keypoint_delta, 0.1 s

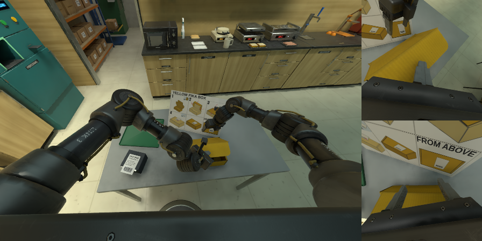R 195 677 481, -20 96 19, 96 15 25, 79. L 144 604 273, 54 69 48, 66 0 -75, 0. Base. Camera 813, 0 77 64, 100 0 0

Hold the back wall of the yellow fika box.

R446528510522514475526502464 L500501501503499496497499502
